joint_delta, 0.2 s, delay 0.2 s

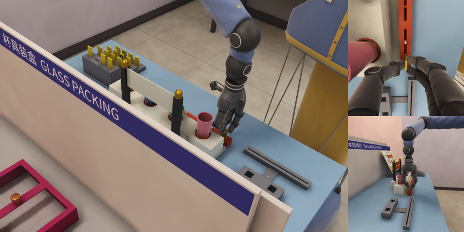R joints 101 16 -115 115 -67 1 -5, 608 17 75, -2 -3 -100, -98 -20 2, 0, tips 0 -12 176, 15 10 178, -15 11 178. Torso joints 695. Base. Camera 1329 681 942, -45 -61 -65, -83 56 6

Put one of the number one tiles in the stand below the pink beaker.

R499499500499500499500500t500506498i500495498m500495498 B500500500
